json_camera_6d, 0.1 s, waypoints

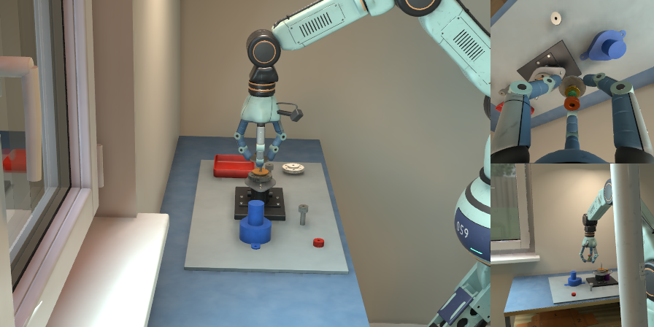R 33 -15 1865, -3 94 34, -87 15 -47, 39, tips 0 -28 146, 24 14 146, -24 14 146. Base. Camera 781, 3 -94 -34
{"arm": {"position": [0.033, -0.015, 1.865], "rotation": [0.495, 0.311, -0.811, -0.868, 0.149, -0.473], "gripper": 0.039, "thumb": [0.000, -0.028, 0.146], "index": [0.024, 0.014, 0.146], "middle": [-0.024, 0.014, 0.146]}, "base": [0.000, 0.000, 0.000]}

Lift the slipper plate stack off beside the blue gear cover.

{"arm": {"position": [0.025, 0.049, 1.784], "rotation": [0.499, 0.312, -0.809, -0.866, 0.148, -0.477], "gripper": 0.025, "thumb": [0.000, -0.021, 0.144], "index": [0.017, 0.010, 0.144], "middle": [-0.016, 0.009, 0.143]}, "base": [0.000, 0.000, 0.000]}
